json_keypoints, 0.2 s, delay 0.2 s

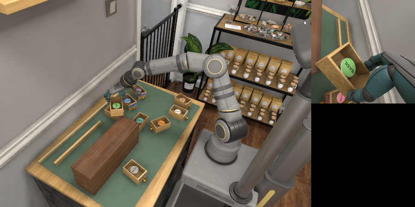R 593 39 201, 13 -17 -98, 80 60 0, 52, tips 13 6 104, 17 71 105, 3 71 105. Base. Camera 102 704 939, 29 -68 -68, -89 -45 7
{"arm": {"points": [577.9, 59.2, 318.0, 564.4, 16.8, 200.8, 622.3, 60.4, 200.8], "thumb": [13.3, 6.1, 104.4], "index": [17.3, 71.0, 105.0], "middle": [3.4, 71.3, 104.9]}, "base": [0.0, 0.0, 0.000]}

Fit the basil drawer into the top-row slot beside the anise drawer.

{"arm": {"points": [592.0, 105.6, 317.4, 597.9, 67.7, 200.1, 629.3, 116.1, 200.2], "thumb": [14.8, 30.3, 101.3], "index": [17.7, 55.3, 103.2], "middle": [3.6, 61.9, 103.2]}, "base": [-0.1, 0.1, 0.000]}
